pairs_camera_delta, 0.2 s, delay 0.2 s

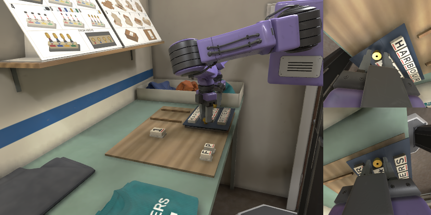R 282 -23 1186, 6 94 33, 82 14 -55, 35. L 199 46 1004, 6 94 33, -37 -29 88, 34. Base. Camera 452, -5 -94 -33

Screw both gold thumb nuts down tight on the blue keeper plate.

R: position x=+0 y=+0 z=+0 rotation rx=+0.2 ry=+5.9 rz=+2.0 grip=-20 | L: position x=+0 y=+0 z=+0 rotation rx=+0.4 ry=+6.8 rz=+2.4 grip=-19 | base forward=+0 left=+0 turn_left=+0.0
